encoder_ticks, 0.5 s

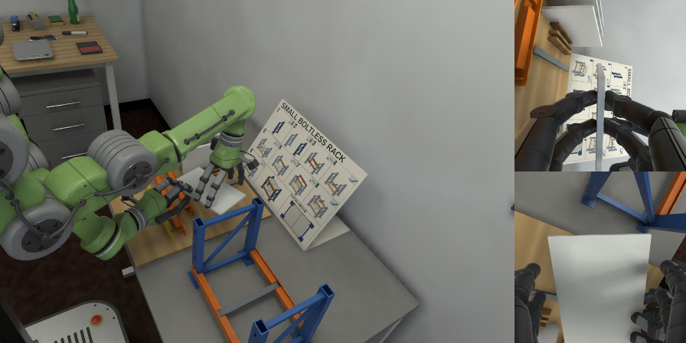R joints -17 11 73 15 126 139 -61, 532 -63 187, -15 -6 -99, -90 -41 17, 126, tips 19 -74 147, 18 74 147, -18 74 147, -18 -74 147. L joints -67 -3 7 88 62 111 52, 444 -14 172, 90 41 -14, 13 5 99, 1, tips 18 9 146, 18 -9 146, -18 -9 146, -18 9 146. Torso joints 781. Base. Camera 176 -666 872, 46 60 -65, 85 -51 13
1852,2177,2882,2214,3477,3634,1351,126,19,-74,147,18,74,147,-18,74,147,-18,-74,147,1291,2009,2130,3053,2752,3315,2635,1,18,9,146,18,-9,146,-18,-9,146,-18,9,146,781,0,0,2048

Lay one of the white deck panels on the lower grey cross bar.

1852,2166,2854,2238,3497,3608,1370,126,19,-74,147,18,74,147,-18,73,147,-18,-74,147,1291,2009,2129,3053,2751,3315,2637,0,18,-15,133,18,25,125,-18,24,126,-18,-23,125,781,0,0,2048
